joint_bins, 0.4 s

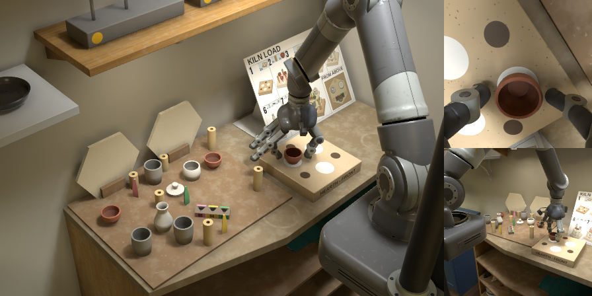R joints 29 39 5 109 -16 39 -79, 530 -208 74, -1 1 -100, 66 75 0, 64, tips 0 -44 176, 30 119 162, 0 43 178, -30 117 163. Torso joints 857. Base. Camera -350 920 1163, 58 -55 -60, -69 -73 1

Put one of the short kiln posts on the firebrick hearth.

123 113 130 130 125 141 128 77 128 138 128 128 129 127 128 118 128 128 129 127 128 128 128 128
